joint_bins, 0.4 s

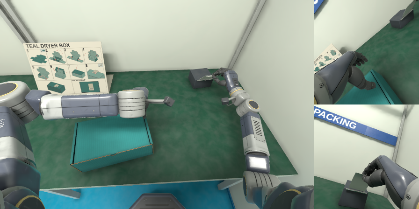R joints 44 33 -34 64 120 -30 -85, 694 -306 165, 80 38 -47, 54 -8 84, 0, tips 15 40 123, 21 51 125, 4 54 124, -13 56 121, -27 52 109. L joints 28 83 -94 113 37 -88 89, 482 54 171, 14 0 -99, -99 -3 -14, 74, tips 15 -2 125, 21 -92 126, 4 -91 125, -13 -92 122, -27 -93 107. Torso joints 538. Base. Head 0 50. Camera 111 -1 634, 64 0 -77, 0 -100 0

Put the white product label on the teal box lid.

144 134 109 148 110 137 162 0 128 128 128 128 128 128 128 128 128 128 128 128 128 128 128 128 128 128 128 128 128 128 196 128 128 128 128 128 128 128 128 128 128 128 128 128 128 128 127 128 128 128 128 128
